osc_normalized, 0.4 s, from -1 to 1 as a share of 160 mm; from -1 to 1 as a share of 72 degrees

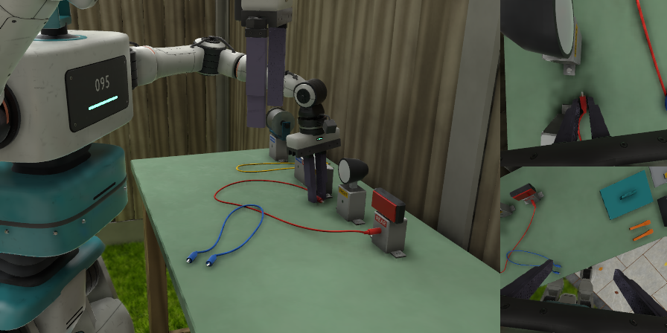R 437 -54 1181, 0 0 -100, 0 -100 0, 128. L 475 437 854, 11 1 -99, -72 -69 -9, 18. Base. Camera 582 -801 1350, -21 92 -32, 97 22 1

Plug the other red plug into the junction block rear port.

[0.000, 0.000, 0.000, 0.000, 0.000, 0.000, -1.00, 0.000, 0.002, -0.003, 0.000, 0.002, -0.001, 1.00, 0.000, 0.000, 0.000]
